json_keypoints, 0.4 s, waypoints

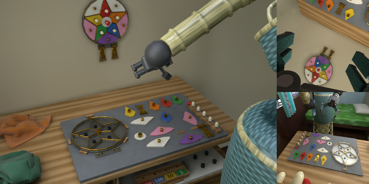R 622 23 1144, 71 -42 -56, 33 91 -26, 112. Camera -221 667 1626, 72 -49 -49, -58 -81 -3
{"arm": {"points": [536.5, 72.8, 1211.8, 600.6, -37.2, 1161.3, 644.0, 82.7, 1127.5]}}

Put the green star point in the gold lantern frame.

{"arm": {"points": [643.0, -22.5, 1145.2, 672.2, -130.6, 1066.5, 700.5, -9.8, 1021.6]}}
